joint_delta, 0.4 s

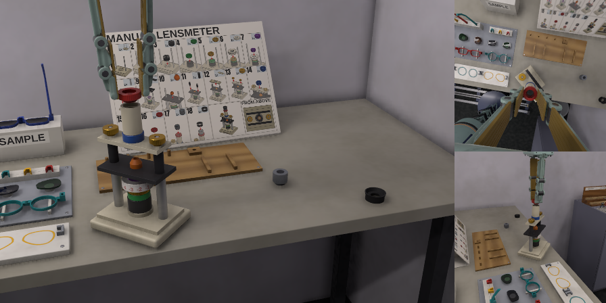R joints -27 27 110 0 43 141, 647 310 280, 0 0 -100, 91 -42 0, 38. Torso joints 203. Base. Camera 194 -435 547, 61 67 -42, 74 -67 -1

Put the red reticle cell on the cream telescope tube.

R500504500500497501462 B500500500
